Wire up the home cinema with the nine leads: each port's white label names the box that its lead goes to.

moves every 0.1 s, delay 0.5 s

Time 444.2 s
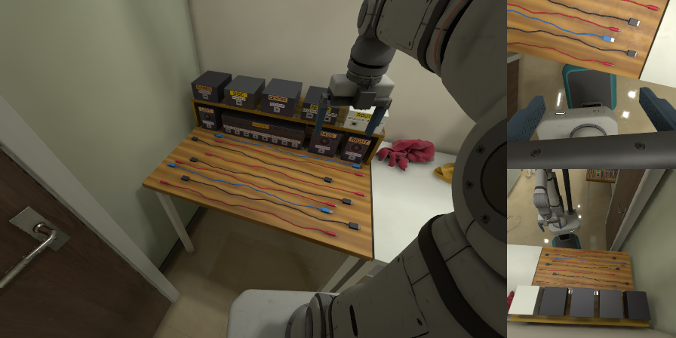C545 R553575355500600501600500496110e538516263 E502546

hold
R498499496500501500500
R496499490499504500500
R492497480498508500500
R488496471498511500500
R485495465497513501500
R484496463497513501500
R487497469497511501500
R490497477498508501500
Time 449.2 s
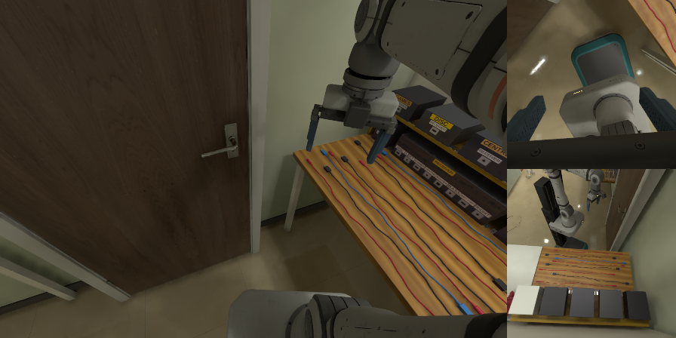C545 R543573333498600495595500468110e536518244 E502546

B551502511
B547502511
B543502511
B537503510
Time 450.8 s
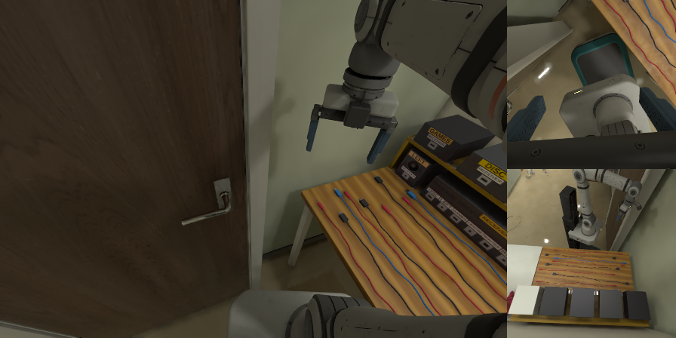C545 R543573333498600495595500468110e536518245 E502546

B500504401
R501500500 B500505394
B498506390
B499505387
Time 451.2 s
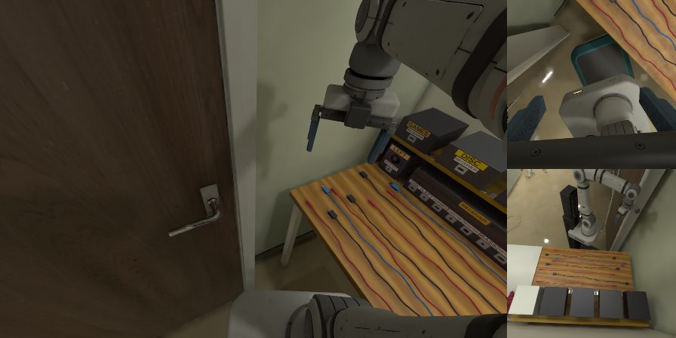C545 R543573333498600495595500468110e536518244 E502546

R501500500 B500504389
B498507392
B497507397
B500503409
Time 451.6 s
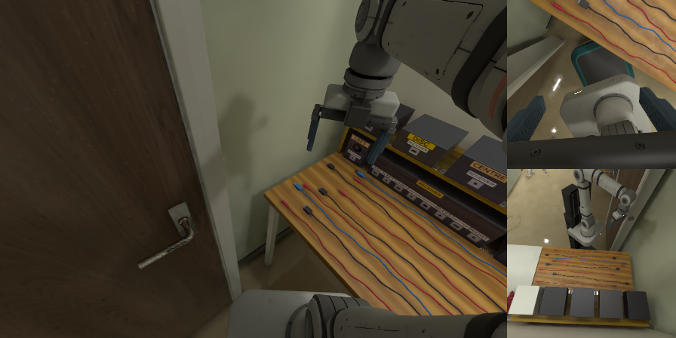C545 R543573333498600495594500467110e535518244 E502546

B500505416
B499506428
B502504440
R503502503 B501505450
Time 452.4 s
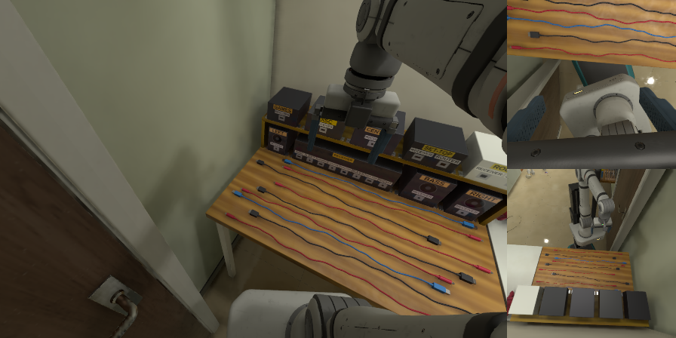C545 R544572333498600495594500467110e537518245 E502546

hold
hold
hold
hold
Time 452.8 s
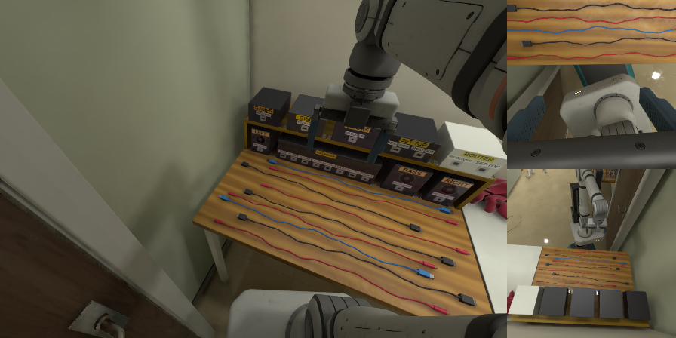C545 R543573333498600495594500467110e536518244 E502546

hold
B500500500 E499500
E486497
E459492
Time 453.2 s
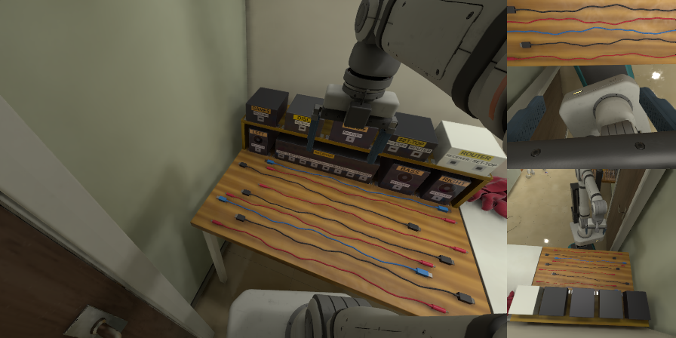C545 R543573333498600495595500468110e536518244 E502546

E430486
E415484
E422485
E449490
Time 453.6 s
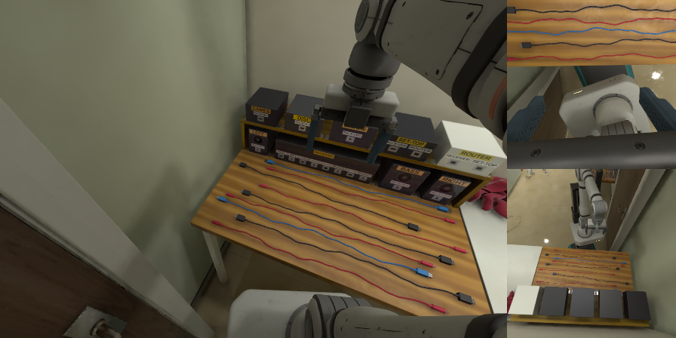C545 R543573333498600495595500468110e536518244 E502546

hold
hold
hold
hold
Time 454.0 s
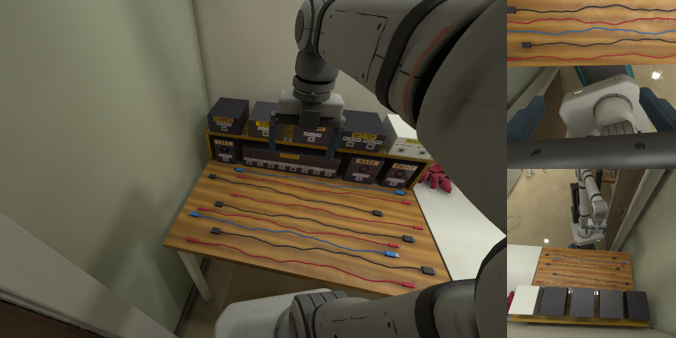C543 R519574340500600495600500490110e532519252 E489543

hold
hold
hold
R500504500e500504500
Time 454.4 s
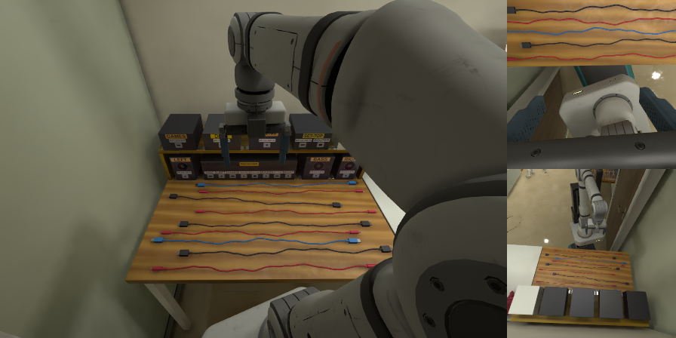C541 R499574342500600495600500508110e528520257 E479541

R500511500e500511500
R500519500e500518500
R500524500e500521500
R500525500e500521500
R500522500e500521500
R500522500e500521500
R500521500e500521500
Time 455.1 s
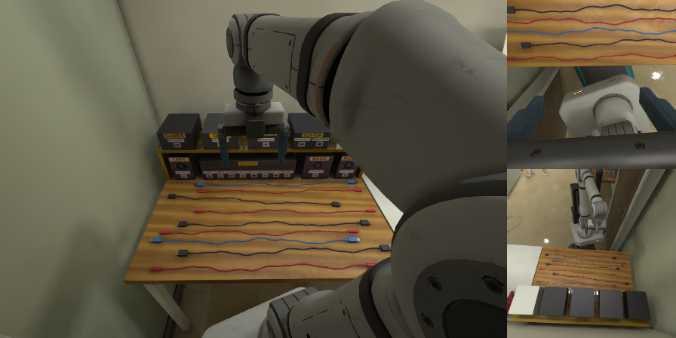C541 R499575342500600495600500508110e528520257 E479541

R500520500e500521500
R500520500e500521500
R500521500e500521500
R500520500e500521500
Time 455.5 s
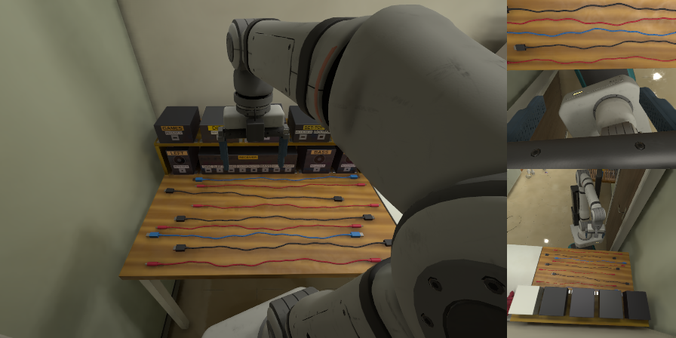C541 R499576342500600495600500508110e528520257 E479541

R500518500e500521500
R500514500e500521500
R500508500e500513500
hold
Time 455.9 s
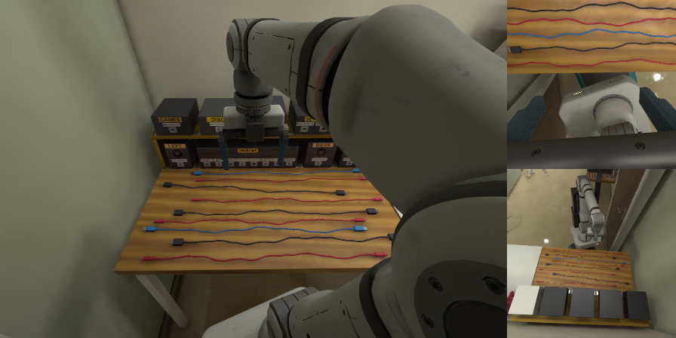C541 R499576342500600495600500508110e528520257 E479541

hold
hold
hold
R497503505501497500500
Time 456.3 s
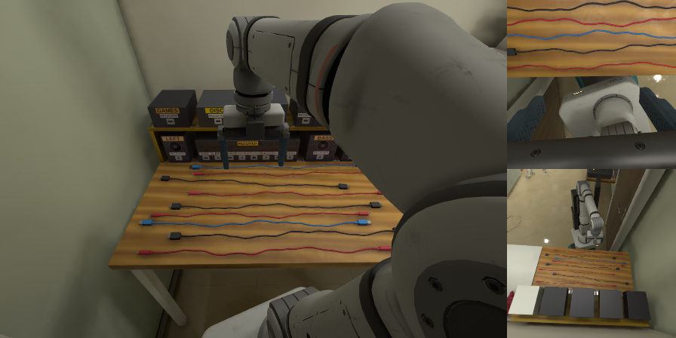C541 R499575342500600495600500508110e528520257 E479541

R493507511502494500500
R488512518503490501500
R484516524504486501500
R481519528505484501500
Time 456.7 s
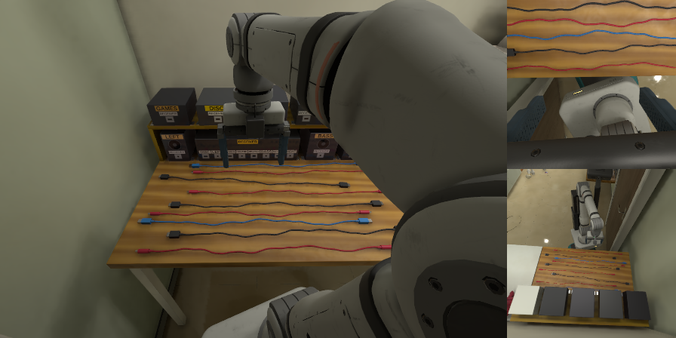C541 R499574342500600495600500508110e528520257 E479541

R479520529505483502460
R479520529505482503460
R479520529505482503460
R479520529505483503460
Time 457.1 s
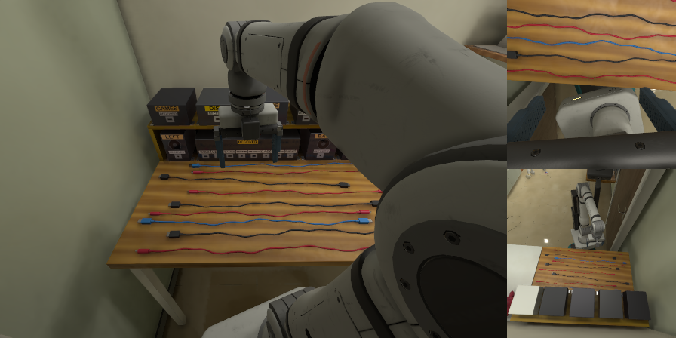C541 R495578347500600498598500519110e527519260 E479541

R479520529505483503460
R479520529504483503460
R479520529504483503460
R479520529504483504460
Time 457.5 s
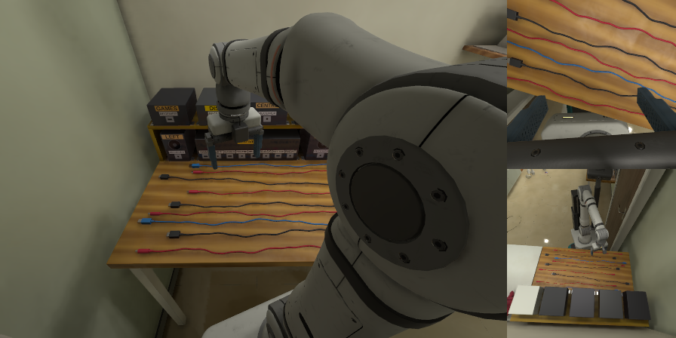C541 R487587360497600505590500544101e524518271 E479541

R479520528504483504464
R479519528504483505500
R478519528504483505500
R479519528503483505500
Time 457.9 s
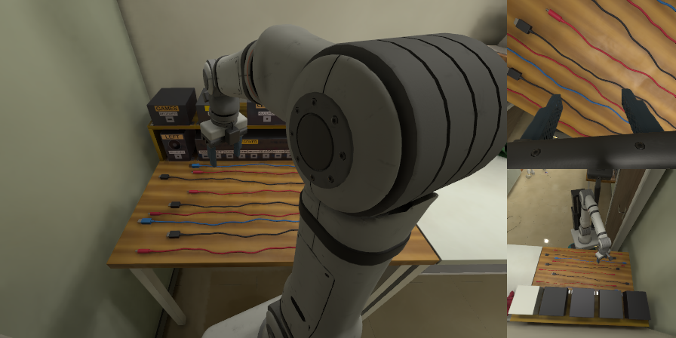C541 R477595372492599509576500565065e519518282 E479541

R478520528502483505500
R478520528502483505500
R479520527503483505500
R479522527502483505500
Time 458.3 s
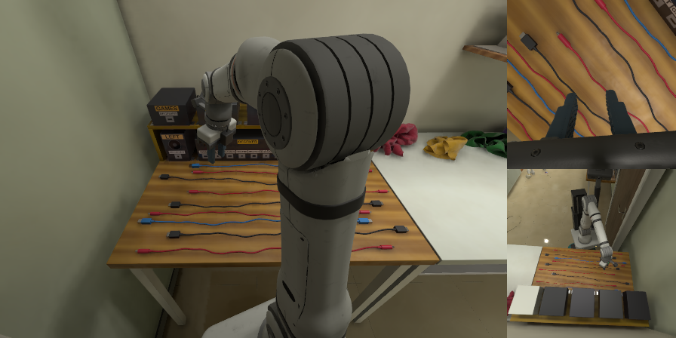C541 R468604385483598511557500582029e514520295 E479541

R479525526502483505500
R480528526501483505500
R482528523501485505500
R486524518501488504500
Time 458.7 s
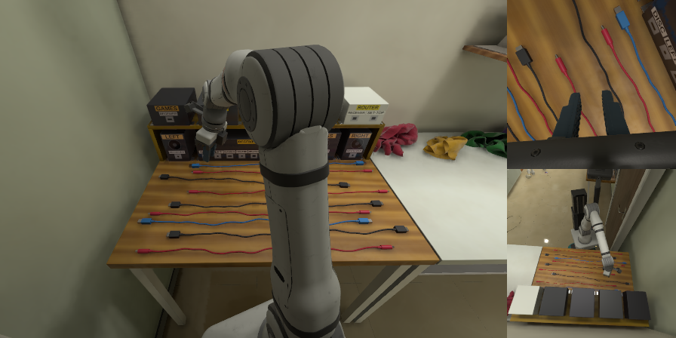C541 R459612397474596509534501594024e508524309 E479541

R490517511501492503500
R495508505500496502500
hold
hold
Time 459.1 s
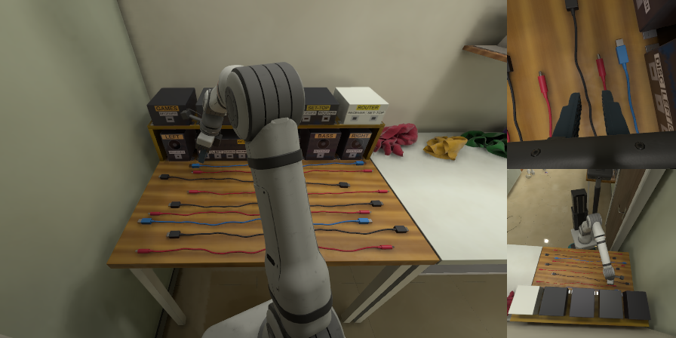C541 R450623408466594503509500600024e503532324 E479541

hold
hold
R497505500
R493511500
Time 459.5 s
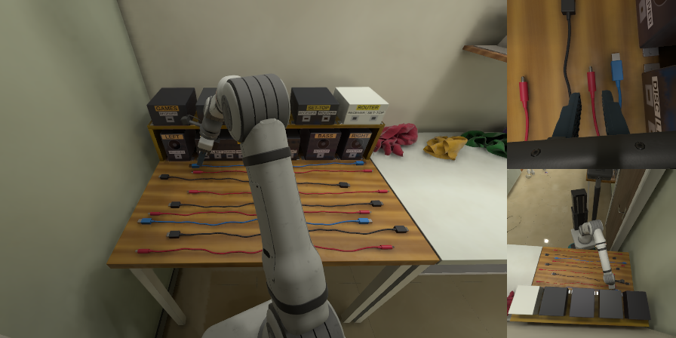C541 R446630412462593499499500600024e500539333 E479541

R490517499501501499500
R489519499
R492519499
R495518500
R498515500
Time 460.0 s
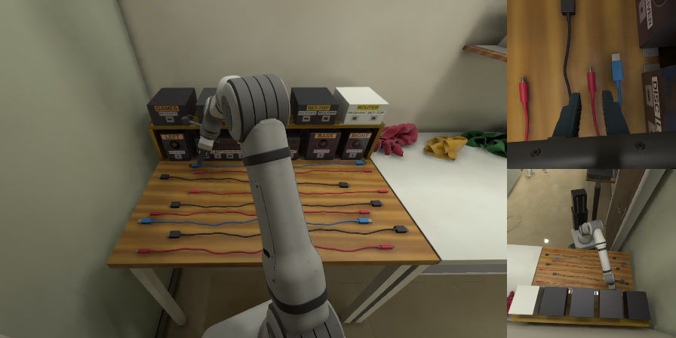C541 R446630412462593499499500600024e499539333 E479541

R500512500
hold
hold
R500500500
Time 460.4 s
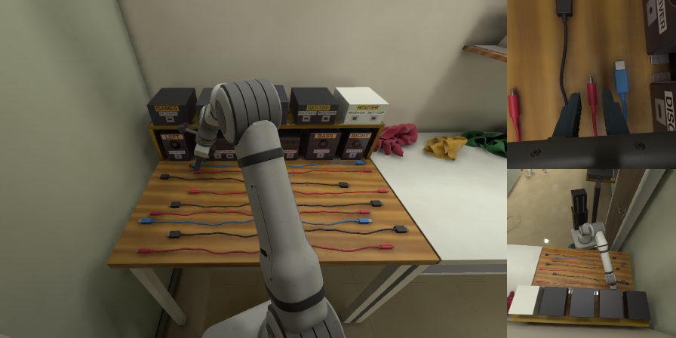C541 R442638412463593500500499600024e496541336 E479541

R500500500500500500476
R500500500
hold
hold
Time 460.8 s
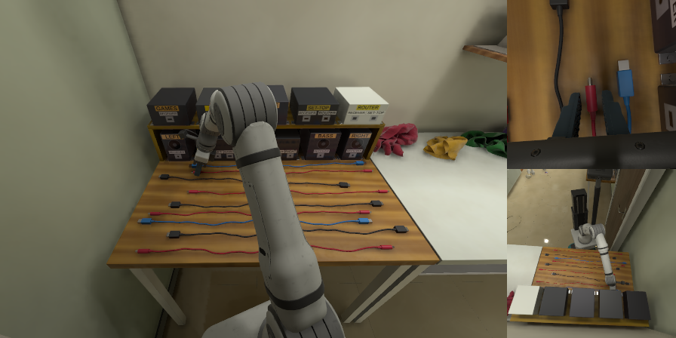C541 R441643412463593500500499600024e495543337 E479541

hold
hold
hold
hold
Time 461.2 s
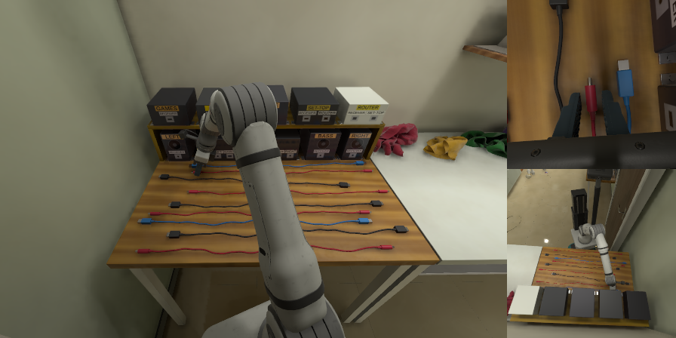C541 R441643412463593500500499600020e495543337 E479541

R502491500501503500500
R503482501501507500500
R506470501500511500500
R508465501499514500500
R510465501500516500500
R511471501500517500500
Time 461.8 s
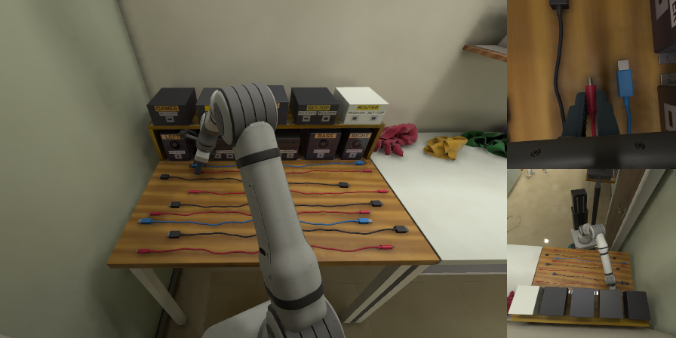C541 R441643412463593501500499600011e495543337 E479541

R512480501500517500500
R514487501500517500500
R514492500500518500500
R514494501500518500500
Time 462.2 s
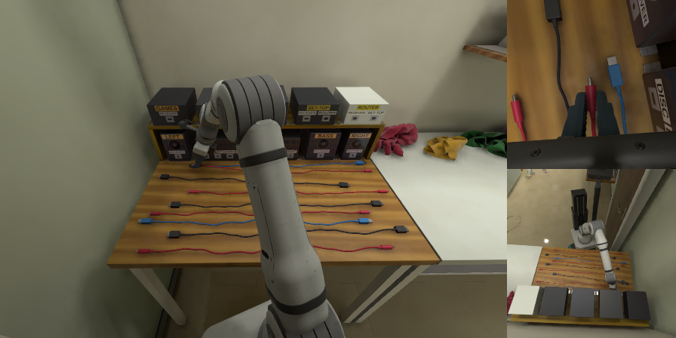C541 R444632412463593506515499599011e498538332 E479541

R515495501500518499500
R517495501500518499500
R519496500501518500500
R522497500500518500500
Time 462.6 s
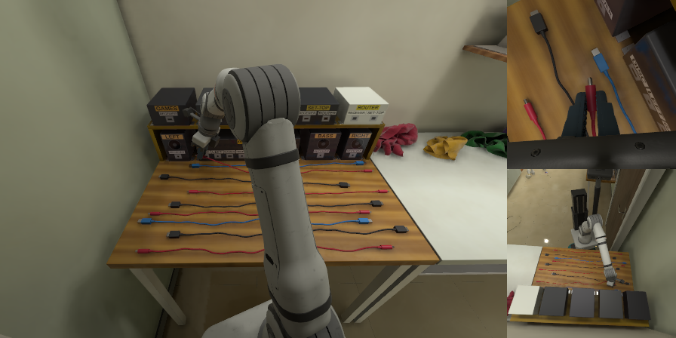C541 R449622413466593515539499592011e502533325 E479541

R527499500500518500500
R531500501500518500500
R536501500500518500500
R540503500500518499500
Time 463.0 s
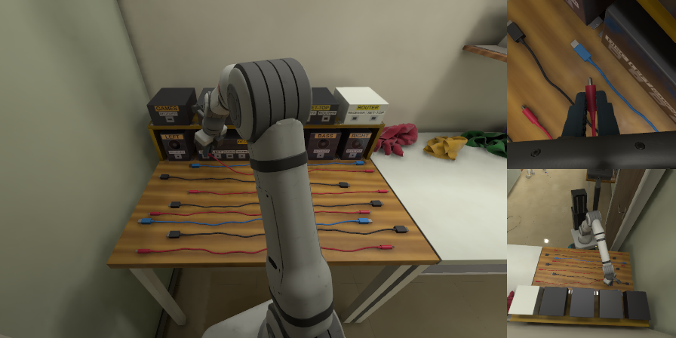C541 R455620413471593524562499578011e504530320 E479541

R545505500500518499500
R549506501500518500500
R553507500500517500500
R553509501500517499500
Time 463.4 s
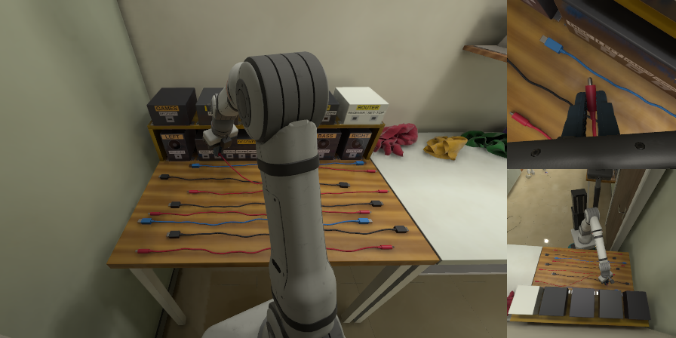C541 R467620413478592531581499559011e508527316 E479541

R551511503500516499500
R547514506500515500500
R535520511500513500500
R522525516500510499500
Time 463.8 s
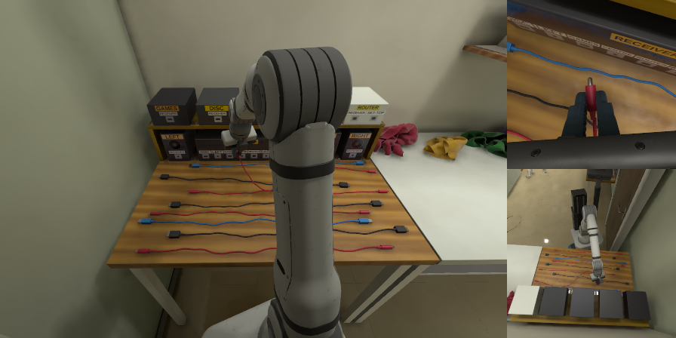C541 R485622414487592536594500535011e513525313 E479541

R510525516500506499500
R504518513500503500500
R501509507
hold
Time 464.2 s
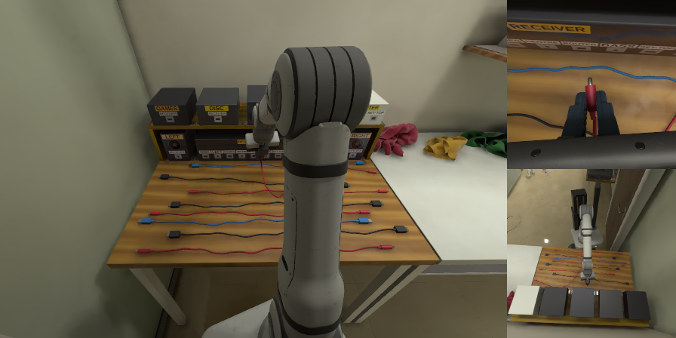C541 R507626415496592538599500512011e518525314 E479541

hold
hold
hold
hold
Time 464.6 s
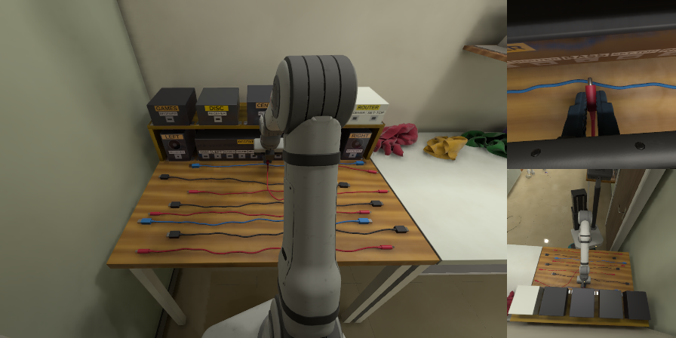C541 R513636421500593538600499502011e519529323 E479541

hold
hold
R498501504500501500500
R497502507
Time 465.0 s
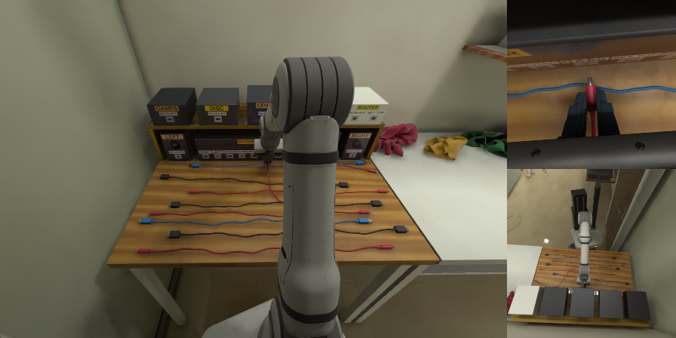C541 R513637422500593538600499501011e519530324 E479541

R498502508
R500500507
R500500506
R500500507
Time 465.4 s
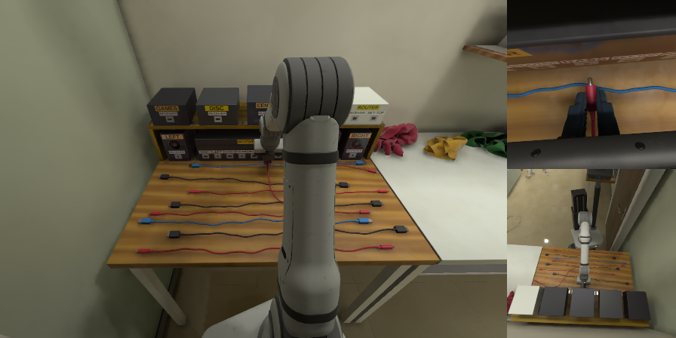C541 R513637422500593538600499501011e519530324 E479541

R500499507
R500499508
R500500511
R500500513
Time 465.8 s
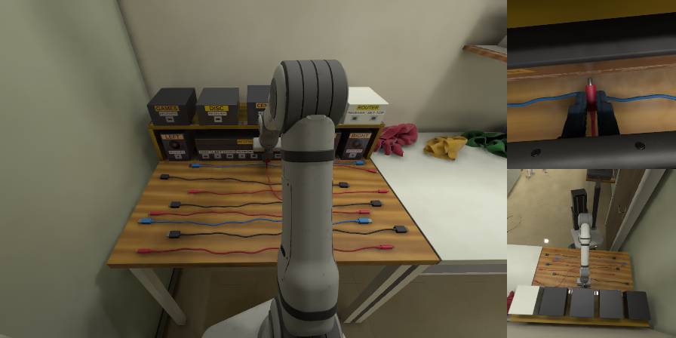C541 R513637425500593538600499501011e518531326 E479541

R500500512
R500500509
R500500506
R500500502
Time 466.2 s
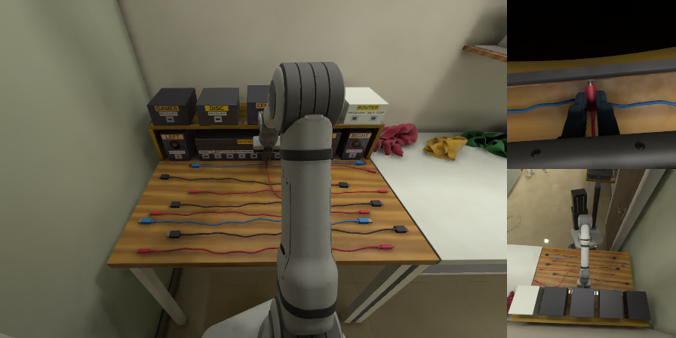C541 R512637428500593536600499501011e518533329 E479541

hold
hold
R500499502
R500499502501500500514
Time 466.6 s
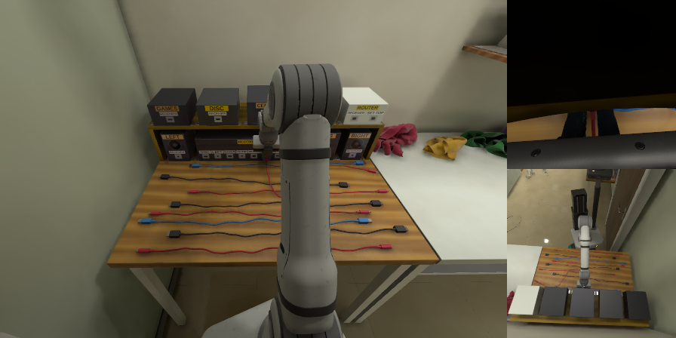C541 R512637429500594535600499501011e518534331 E479541

hold
hold
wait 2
R500500500
hold
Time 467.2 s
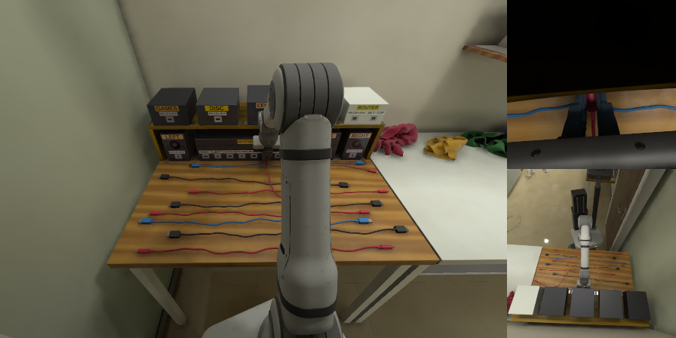C541 R513637429500593537600499501011e518533329 E479541

hold
R500491497
R501481494
R504470490500501500500
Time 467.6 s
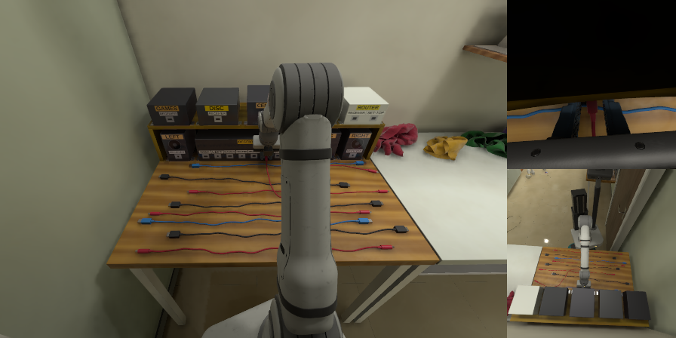C541 R512637429500593538600499501025e518533329 E479541

R508466488500504500500
R519471489500509500500
R530482492500513500504
R537493496500516500500
R540498496500518500500
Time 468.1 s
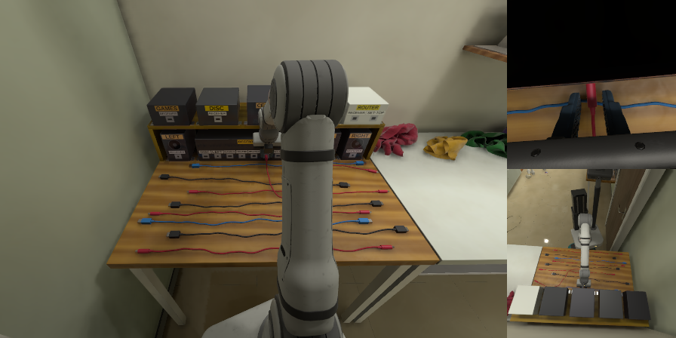C541 R513632427500593538600499500025e518531327 E479541

R541500496500519500500
R541500497500519500500
R540500497500519500500
R541500497500519500500
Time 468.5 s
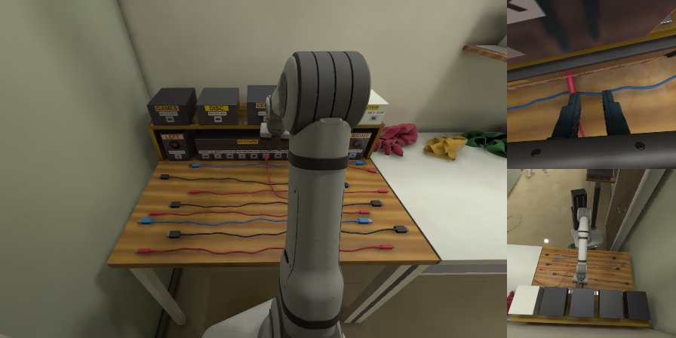C541 R522622423506592538599500486025e520527318 E479541

R541499496500518500500
R541500496500518499500
R540500496500519499500
R540500497500519500500
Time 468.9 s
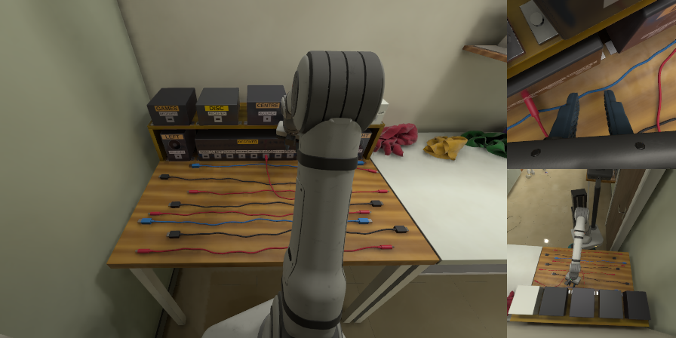C541 R540622422515592535591501459029e524527318 E479541

R541500496500519500500
R541500496500518499500
R540500495500518499500
R540499496500519500500
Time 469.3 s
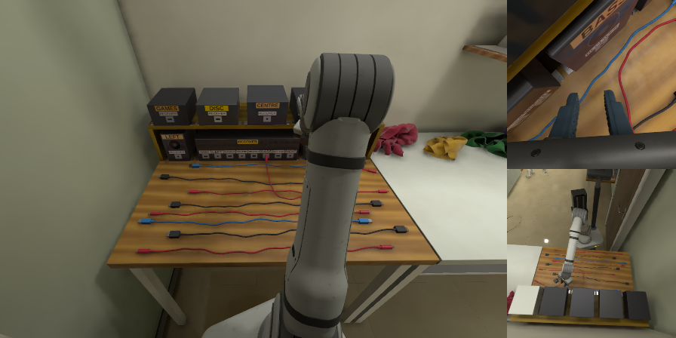C541 R557622420524592530577500436029e529528320 E479541

R540500496500519500500
R540500496500518500500
R539500495500518499500
R539500495500519499500
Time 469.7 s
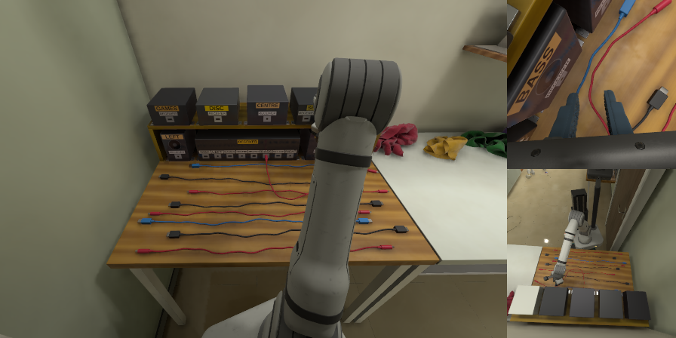C541 R575622419531592522556501417029e534530323 E479541

R538503496500519500500
R537506496500518500500
R533511496500518500500
R528516496500517499500
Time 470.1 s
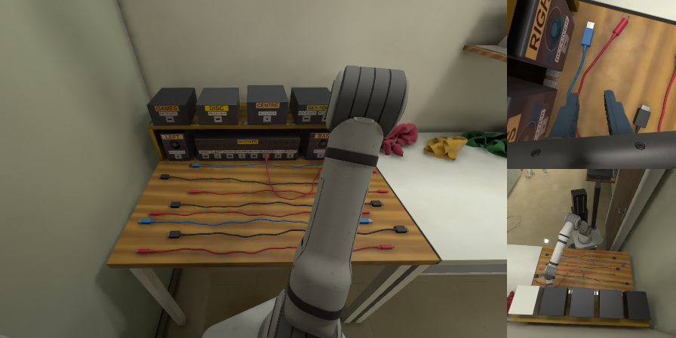C541 R592621417535593513532501405029e540534327 E479541

R521516497500513499500
R513512498500508500500
R506506499500504500500
R502502500
